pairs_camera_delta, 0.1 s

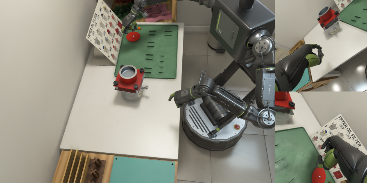R -50 -393 1682, 10 56 82, -91 38 -15, 15, tips 17 25 106, 17 66 107, 6 44 74, -10 40 66, -21 39 60. L 229 63 1326, 10 56 82, 97 12 -20, 0, tips 33 -78 95, 29 -109 122, 5 -40 64, -10 -38 58, -22 -37 55. Base. Camera 2087, -9 -57 -82

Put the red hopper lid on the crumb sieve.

R: position x=+2 y=-38 z=+52 rotation rx=+0.5 ry=+3.2 rz=+4.5 grip=-1 thumb thumb_x=+0 thumb_y=+2 thumb_z=-1 index index_x=+0 index_y=+0 index_z=+0 middle middle_x=+0 middle_y=+0 middle_z=+0 ring ring_x=+0 ring_y=+0 ring_z=-2 little little_x=+0 little_y=+0 little_z=+0 | L: rotation rx=-0.1 ry=+0.0 rz=+0.0 thumb thumb_x=+0 thumb_y=+0 thumb_z=+0 index index_x=+0 index_y=+0 index_z=+0 middle middle_x=+0 middle_y=+0 middle_z=+0 ring ring_x=+0 ring_y=+0 ring_z=+0 little little_x=+0 little_y=+0 little_z=+0 | base forward=+0 left=+0 turn_left=+0.0
